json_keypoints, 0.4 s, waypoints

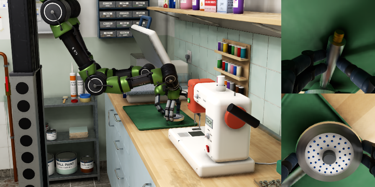R 633 -205 48, 0 0 -100, -50 -87 0, 92, tips 0 -54 145, 12 56 147, -12 55 147. L 607 -56 30, 8 -42 -90, 98 19 0, 13, tips 0 21 145, 12 -11 146, -12 -8 146. Base. Camera 347 -2096 621, 6 97 -23, 100 -7 -1
{"right": {"points": [632.7, -204.5, 168.5, 660.8, -156.0, 48.4, 604.7, -253.4, 48.6], "thumb": [0.0, -53.9, 145.2], "index": [11.5, 55.7, 146.6], "middle": [-11.5, 55.4, 146.6]}, "left": {"points": [597.7, -5.4, 138.0, 623.7, -52.7, 29.5, 590.9, -59.1, 29.6], "thumb": [0.0, 21.2, 145.4], "index": [11.5, -10.7, 146.1], "middle": [-11.5, -8.1, 145.9]}, "base": [0.0, 0.0, 0.000]}

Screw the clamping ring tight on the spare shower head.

{"right": {"points": [633.6, -205.6, 183.8, 665.4, -153.8, 64.0, 602.7, -257.2, 63.7], "thumb": [0.0, -58.9, 145.3], "index": [11.5, 60.7, 146.7], "middle": [-11.5, 60.1, 146.6]}, "left": {"points": [596.2, -3.6, 148.9, 626.1, -50.0, 40.3, 585.1, -58.0, 40.5], "thumb": [0.0, 25.6, 145.6], "index": [11.5, -16.0, 146.4], "middle": [-11.5, -13.2, 145.9]}}
